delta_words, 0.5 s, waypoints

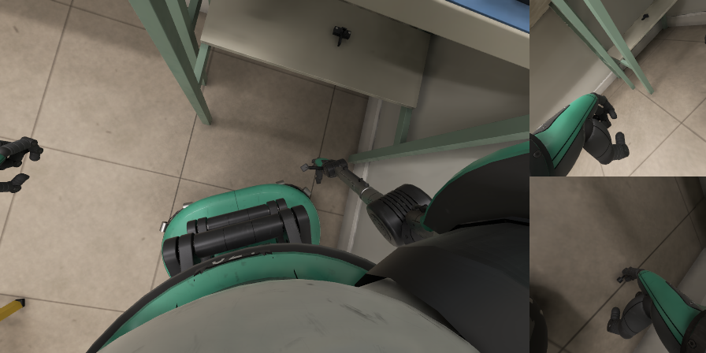R 355 882 20, 11 82 -57, 11 56 82, 82, tips 18 28 107, 24 128 112, 4 123 122, -9 40 66, -21 39 60. L -402 463 27, 0 100 0, -45 1 -89, 16, tips 17 -25 106, 17 -69 108, 7 -44 74, -10 -40 66, -21 -39 59. Base. Head -15 59. Camera 942, 13 99 2, 99 -13 0

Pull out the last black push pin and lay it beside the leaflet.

R right 3 down 1 open 1t499500500i500500500m500500500r500500500l500500500 L close 1t500500500i500500500m500500499r500500500l500500500 B500500500
